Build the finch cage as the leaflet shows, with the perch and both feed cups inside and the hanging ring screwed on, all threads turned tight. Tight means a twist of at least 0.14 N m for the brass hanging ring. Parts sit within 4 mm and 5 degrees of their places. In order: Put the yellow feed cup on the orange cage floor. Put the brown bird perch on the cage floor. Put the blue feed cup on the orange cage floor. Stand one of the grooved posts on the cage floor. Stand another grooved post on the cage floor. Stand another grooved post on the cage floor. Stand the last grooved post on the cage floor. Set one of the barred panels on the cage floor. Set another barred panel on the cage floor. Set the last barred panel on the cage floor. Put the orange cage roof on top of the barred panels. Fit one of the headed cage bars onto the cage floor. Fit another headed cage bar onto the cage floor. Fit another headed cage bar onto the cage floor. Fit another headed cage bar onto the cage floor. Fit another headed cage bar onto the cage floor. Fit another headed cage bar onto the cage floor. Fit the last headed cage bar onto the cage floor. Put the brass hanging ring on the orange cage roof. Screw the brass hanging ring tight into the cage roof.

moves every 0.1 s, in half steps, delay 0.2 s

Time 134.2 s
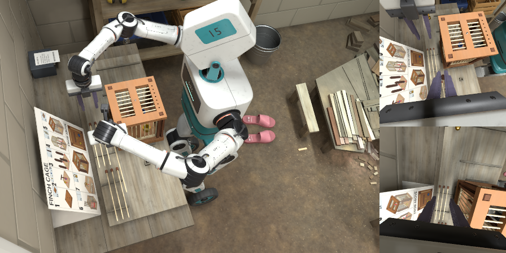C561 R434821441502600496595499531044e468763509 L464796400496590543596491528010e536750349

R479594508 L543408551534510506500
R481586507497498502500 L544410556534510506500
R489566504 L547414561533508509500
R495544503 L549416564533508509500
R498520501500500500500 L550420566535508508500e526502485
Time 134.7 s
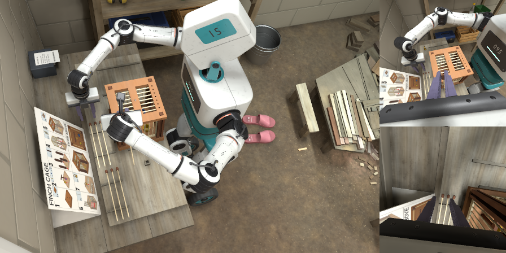C561 R429847444502600494595500532044e465776513 L476770414495573569598491517010e544750344

L550426570535506508500
R499500498 L550430575535506508500
L552434578536506509500
L553444583536504509500
L551454584535502508500
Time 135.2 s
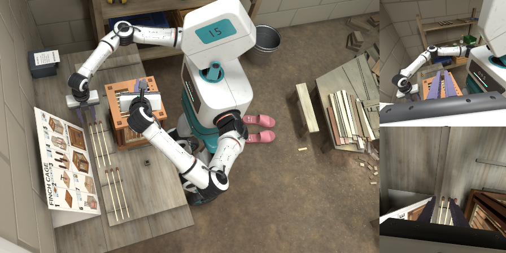C561 R428851444502600494595500532044e465779513 L491749434495547588600495509010e551751339

L545474578532502507500
L536496562527502507500
R500500500 L520518535516502504500
L506530510
L500522500
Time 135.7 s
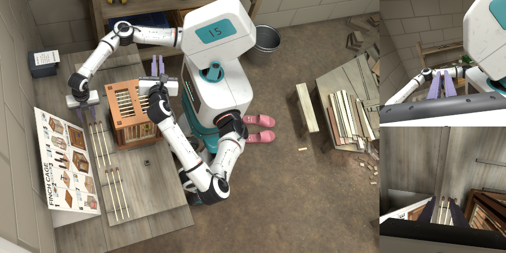C561 R428851444502600494595500532044e465779513 L503742454494520598600500506010e553756336

hold
hold
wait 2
R500500500500500500471 L498506501
L498510501
L499512498
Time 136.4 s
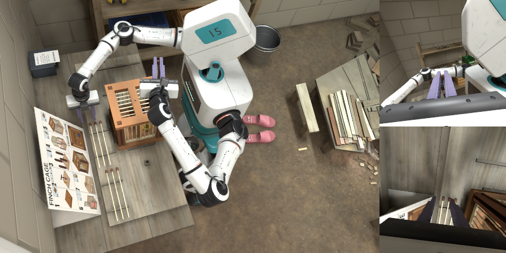C561 R428851444502600494595500532044e465779513 L503746454494519598600500506010e553759335

L499512498
L500510500
L500510500
hold
hold
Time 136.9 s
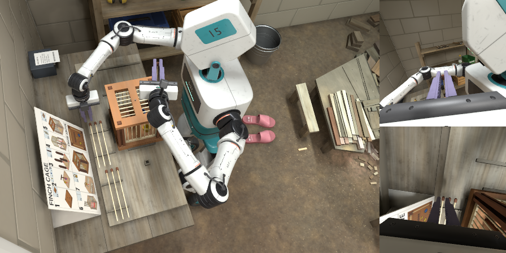C561 R428851444502600494595500532015e465779513 L503748454495519598600500505010e553760334

hold
L500518500
L500540500
L500562500
L500578500
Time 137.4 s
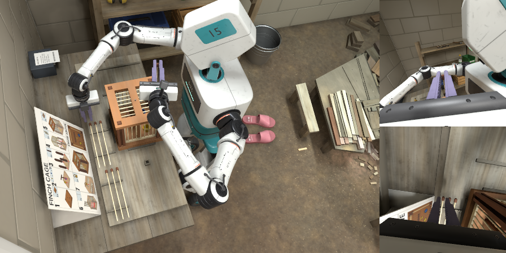C561 R428851444502600493595500532015e465779513 L503751454494519598600501506010e553761334

L500586500
L499586498
L502580499
L500572500
L500566500
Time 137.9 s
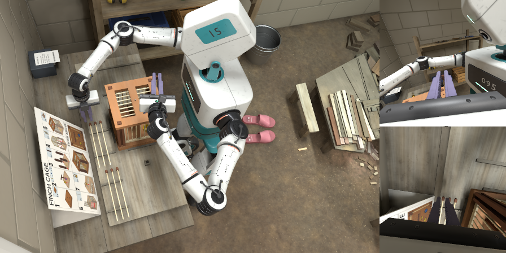C561 R428851444502600493595500532015e465779513 L503772454494519598600500506010e554772331

L500564500
L500556500
L500548500
L500540500
L500534500
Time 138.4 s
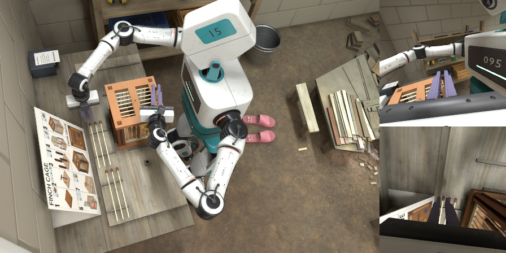C561 R428851444502600494595500532015e465779513 L503790454494519598600501506010e554781329

L500526500
L500518500
L500510500
hold
hold
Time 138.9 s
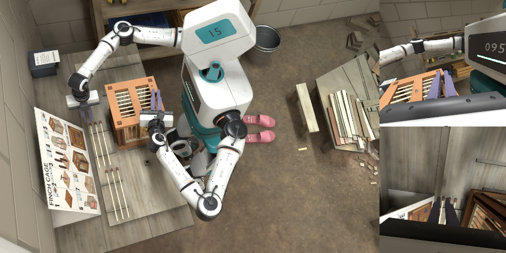C561 R428851444502600494595500532015e465779513 L503798454494519598600501506010e554785329

hold
R502520499 L500506500
R502538499 L500514500
R502538499 L500518500
R500530500 L500516500
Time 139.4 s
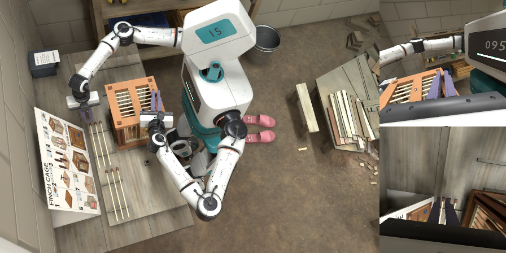C561 R428854444502600494595500532015e465780513 L503800454494519598600500506010e554785329

R500524500
R500520500
R500512500
hold
hold
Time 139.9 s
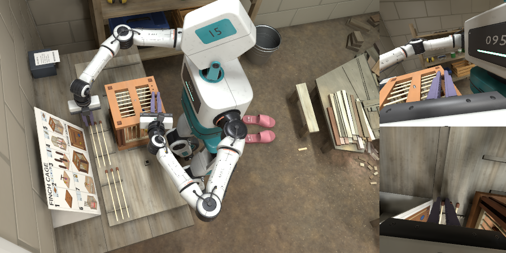C561 R428861444502600494595500532015e464784512 L503802454494519598600500506010e554787329

R500500500500502500485 L500502500500500500510
hold
hold
hold
hold
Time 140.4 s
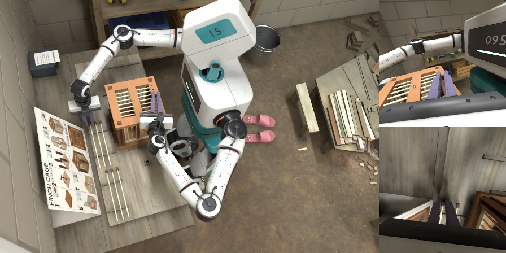C561 R428861444502600494595500531015e464784512 L503802454494519598600500506010e554787329

hold
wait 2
R497480499e501482502 L501484486500500500494
R497460499499502498500 L498470469497498499500
R504446495494510494500 L490468446485498497500
R513444490490520487500 L479474431474498494500
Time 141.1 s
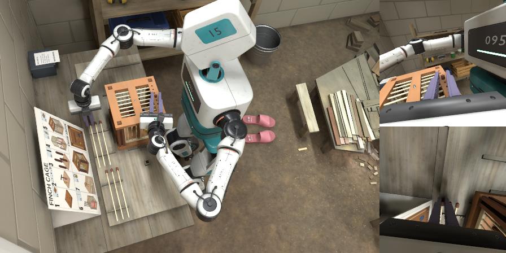C561 R428860444502600494595500531011e464783512 L503801453494519598600500506020e555786329

R515440489489526481500 L469482419466496494500
R517438490488528479500 L464490410464496493500
R521436488488530479500 L462496406463496492500
R522436490490530478500 L459502408463496492500
R522438490493528476500 L456514412463494492500
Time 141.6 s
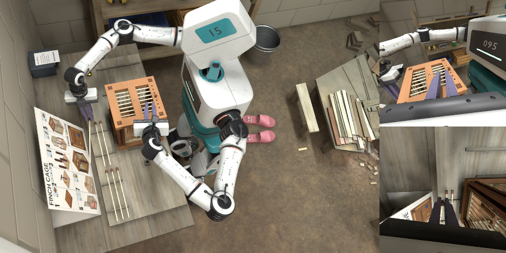C561 R431843441512598484599490513011e465778515 L497795433492542590600498509014e562774328

R522438490493528476500 L454526416463494492500
R522438490495528475500 L451542424463494492500e468464521
R521438492497526474500 L449554435463494492500e460470523
R524438493497526474500 L446566446461494493500e452478525
R524438493498526476500 L448576454461494493500e447484528
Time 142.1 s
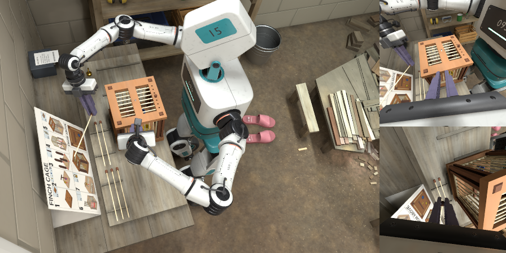C561 R437826438527592471594468487011e465774517 L484800409493571570599494516014e557764331

R523440496499526475500 L450578462464494493500e447482533
R523440496500526472500 L450578466464494493500e443486538
R525440495500526472500 L450578469462494494500e439490542
R526440497502524471500 L451578471462494494500
R524440498503524473500 L453576471462494494500
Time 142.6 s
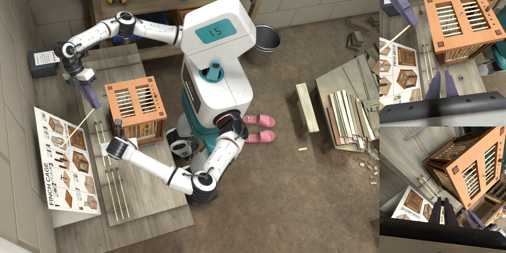C561 R444809437540583461577447466011e466770518 L470820397496591541597494523014e542759340

R526442497505524472500 L455576470462496494500
R527442498505524472500 L456576472462496494500
R526442501505522472500 L460574475465496495500
R527444503505522472500e506482518 L474560483476496498500
R527444503506522471500 L489544493487498501500
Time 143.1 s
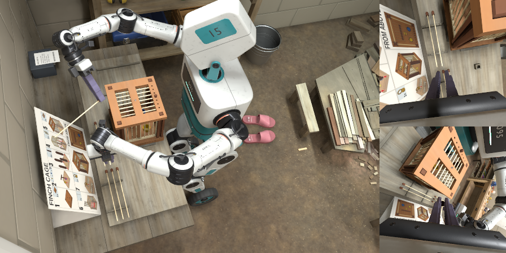C561 R451792436550572452551431448011e467767520 L457841389501600506596497530014e524760355

R530444504506522471500 L498522497
R528446505506522471500 L500506500498500501500
R529446506506522471500
R530446508507522468500
R530446508507520468500 L500500500
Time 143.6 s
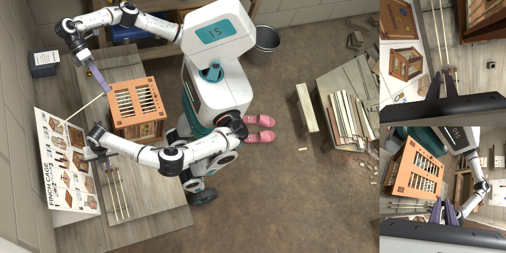C561 R459777437557560444518425437011e468763525 L454851386502600493595500531014e519764361

R531448510508520470500
R532450511508520470500
R533452513510518469500
R534454515510518469500
R537456516510518469500
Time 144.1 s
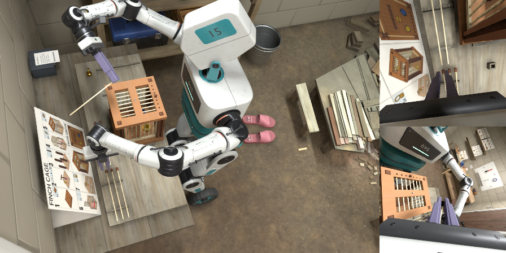C561 R467762439561547436483430431011e470761535 L454851386502600493595500531014e519764361

R539458519507518468500
R537460520507518468500
R538462522509516467500
R541466523509514467500
R544468523509514467500
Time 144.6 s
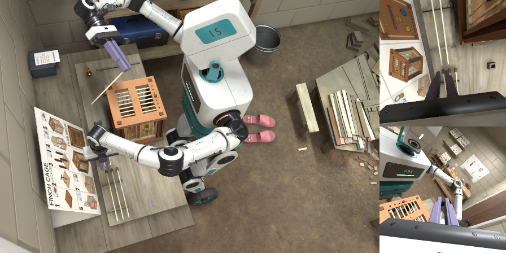C561 R477750444561535429451445432011e475761547 L454851386502600493595500531014e519764361

R545472525508514465500e531502554
R546476524506514466500
R546480524507514468500
R548484523508512465500
R549490520508510465500
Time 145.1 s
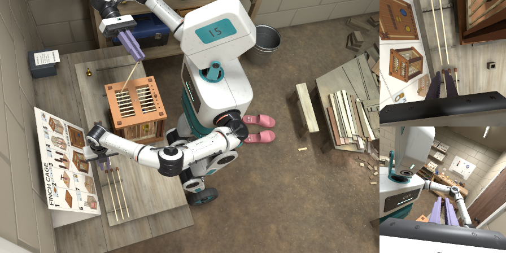C561 R490742450559521422428470437011e483762561 L454851386502600493595500531014e518763361

R543504514507510468500
R533518509505508472500
R518528503502504483500
R505530501
R500520500
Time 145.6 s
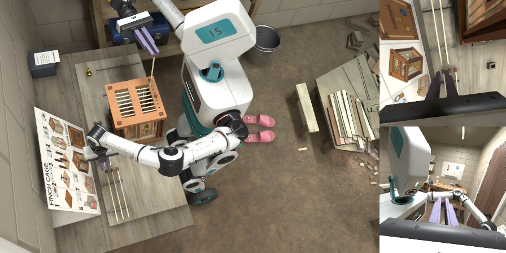C561 R502741455555508417417498445011e492768573 L454851386502600493595500531014e518764361

hold
hold
hold
hold
R501504502502500499500
R500510504
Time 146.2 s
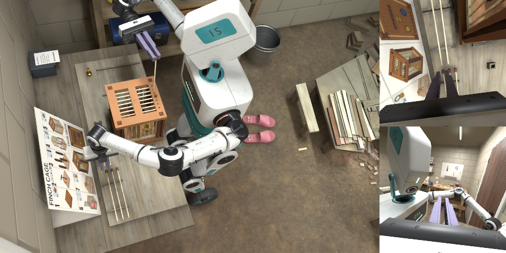C561 R502746455555507417416500445011e493770575 L454851386502600493595500531014e518763361

R500512504
R501512502
R500510500
R500510500
hold
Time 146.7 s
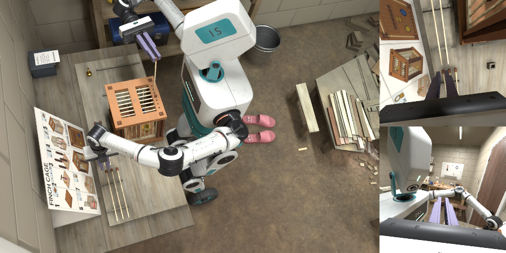C561 R503748456555507417416501445011e494771576 L454851386502600493595500531014e518763361

hold
hold
R500518500
R500540500
R500562500
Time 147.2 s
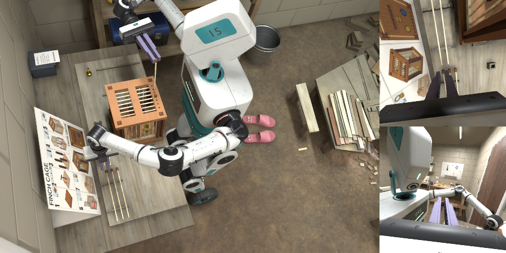C561 R503749456555507417416501445011e494772576 L454851386502600493595500531014e518763361

R500578500
R500586500
R500588500
R500582500503500501500
R500572500
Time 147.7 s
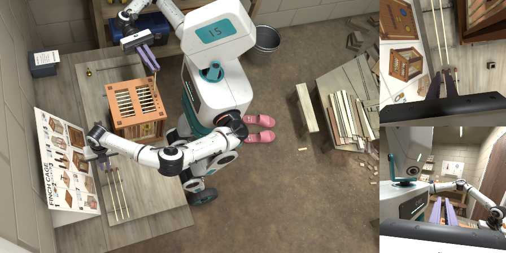C561 R503767456555507417416501445011e496778579 L454851386502600493595500531014e518763361

R500568500
R500564500
R500556500e503504501
R500548500
R500538500
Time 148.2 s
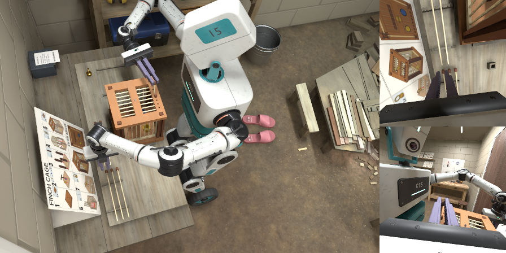C561 R503787456555507417416501445011e497783580 L454851386502600493595500531014e518763361

R500534500
R500526500
R500518500
R500510500
hold
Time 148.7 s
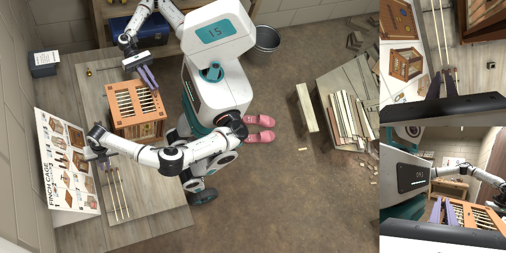C561 R503797456555508417416501445011e497784580 L454851386502600493595500531014e518764361

hold
hold
R500508500 L500516500
R500514500 L498528501
R500518500 L500532500
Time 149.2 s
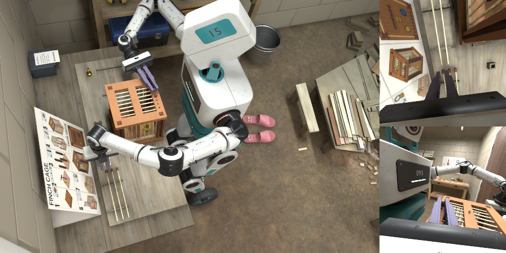C561 R503799456555508417416501445011e497784580 L454851386502600493595500531014e518764361

R500516500 L500530500
R500508500 L501526502
L500520500
L498516501
L498514501
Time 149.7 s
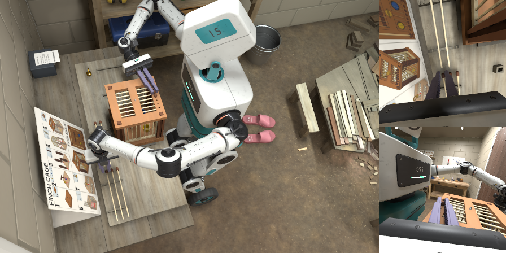C561 R503802456555508417416501445011e497785579 L454859386502600493595500531014e517768361

L500508500
hold
hold
R500500500500500500510 L500500500500500500485
R500500500500500500509
hold
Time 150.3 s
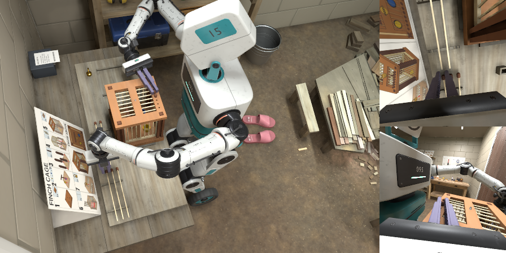C561 R503802456555508417416501445011e497785579 L454861386502600493595500531014e517769362

hold
hold
hold
hold
hold
hold
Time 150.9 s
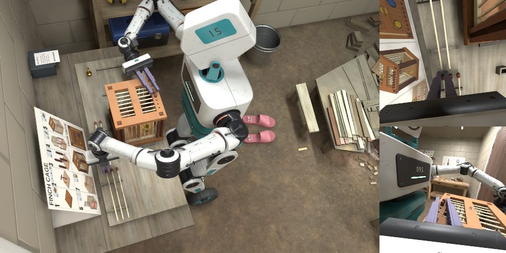C561 R503802456555508417416501445021e497785579 L454862387502600493595500531010e517769362

hold
hold
R498498501500500500495 L500496500
R491486512 L500480500
R483472522499498505500 L501460502503500501500
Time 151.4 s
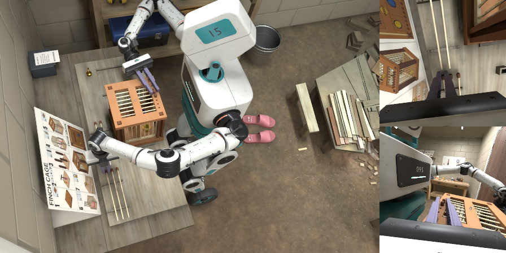C561 R503802456555508417416501445015e497785579 L454862387502600493595500531010e517769362

R475470517497494518500 L510442510511502503500
R469476506496490530500 L522430517518502503500
R465480499497488534500 L532418523528502505500
R462484494495488535500 L540408530534504506500
R462484490494486534500 L542402533534506506500e564470451
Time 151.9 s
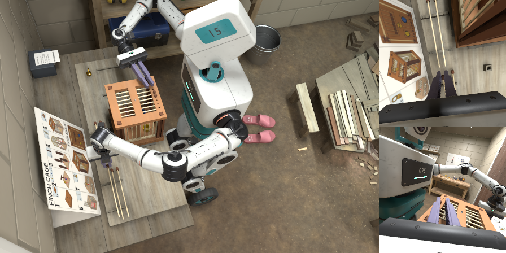C561 R496796459557515420421487441015e496783579 L457847389499600503595500530010e522763357

R462486487494484534500 L543400535534506506500e561478458
R461488488492484535500 L542398536534506506500
R461490485492484535500e465478460 L542400533534506506500
R461490485493484532500e466476457 L541398534534506506500
R461492485493484532500e467480455 L542398536535506508500
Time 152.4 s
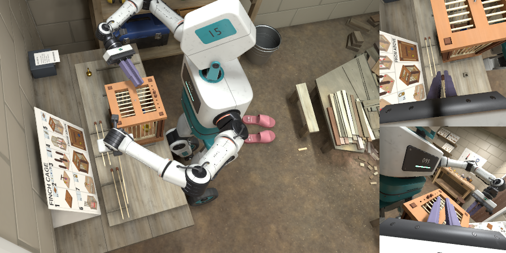C561 R485792456561531427439459432015e486779570 L468819398493594534597498525010e539757343

R460494484493482532500e468484454 L540398537535506508500
R461494481493482532500e473480453 L540398537536508507500
R461496481492482530500 L539398540535508505500
R461498481492480530500 L538396542535508505500
R461498481493480532500 L538396545536508507500
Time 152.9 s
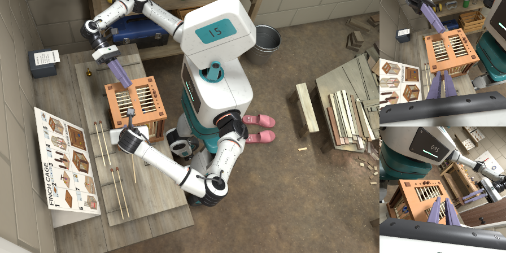C561 R475790452561545435467440427015e477773557 L480791408490577563598498518010e552757336

R460500479493480532500 L537400548536506507500
R460504479492478530500 L538402554536506507500
R460506479492478530500 L539404559536506507500e513500495
R460510479492478530500 L539408563537506504500
R461512481494478529500 L539412572537506504500
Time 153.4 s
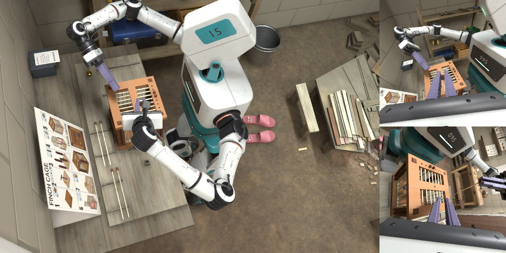C561 R464790447559558444502430429015e471769542 L491763422490551585599499512010e558759333

R461516481494478529500 L539424579540506505500
R461520481494476529500 L537436585540504505500
R464524482494476529500 L534460579535502505500
R464528482495476528500 L527488567530502504500
R466532485495476528500 L516514539520502502500
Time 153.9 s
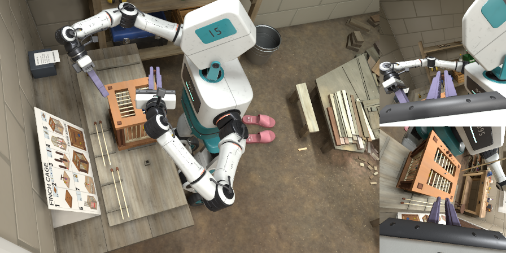C561 R453794441553570453537431438015e467766527 L502742443493518598600500507010e558760332

R470538488495476528500 L505530513
R472540491497474527500 L501522502
R473542493498474529500 L500510500
R475546496498474529500
R478546499499474526500
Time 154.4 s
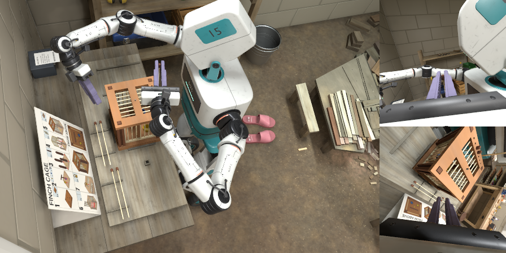C561 R444804438543582462567442453015e467767516 L505745450494507600600501506010e556767331

R482548501501474525500
R483550503502472527500
R483550507502472527500
R486550508502472524500
R487550510504472523500
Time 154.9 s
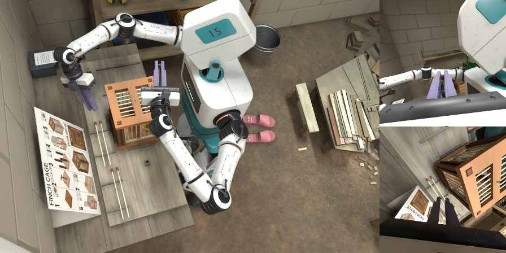C561 R439818438530591472589463474015e466769514 L505745450494507600600501506010e556767331

R488552511507472524500
R489552513509470523500e500500504
R492550514509470523500
R492550514509470520500
R493552516511470519500
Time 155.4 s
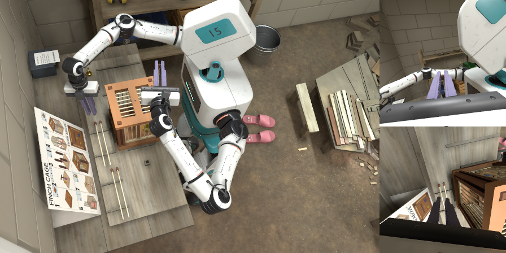C561 R435832441515598484599485500015e466771515 L505745450494507600600501506010e556766331

R496556516507468517500
R497556515505468513500
R497550511502478508500
R500538504499488503500
R501520502500494500500
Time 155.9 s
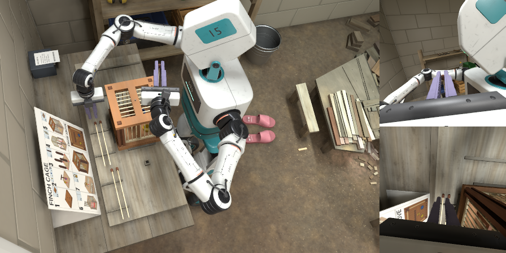C561 R434847445503600493596499528015e465774517 L505745450494507600600501506010e556766331

R500506500
hold
hold
L500504500
R500500500 L499510498
L499512498
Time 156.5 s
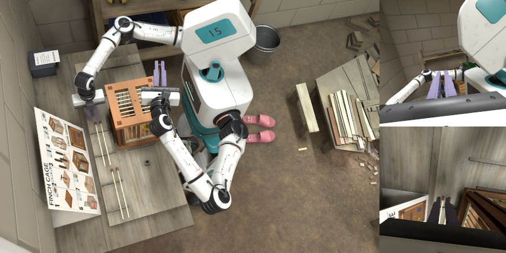C561 R434851446503600493595500532015e465777517 L505745450494507600600501506010e556766331

L500512500
L500510500
L500510500
hold
hold
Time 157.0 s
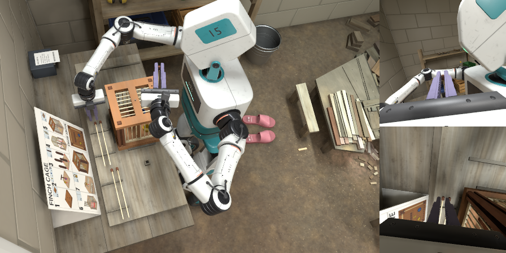C561 R434851446503600493595500531015e465777517 L504748450494507600600501506010e557768330

hold
L500518500
L500540500
L500562500
L500578500
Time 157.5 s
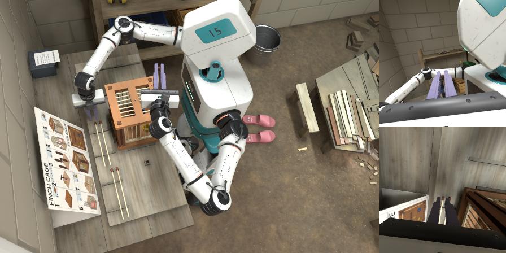C561 R434851446503600493595500531015e465777517 L504751450494507600600501506010e557769330

L500586500
L499588498500500500500
L500580500
L503572501
L500568500
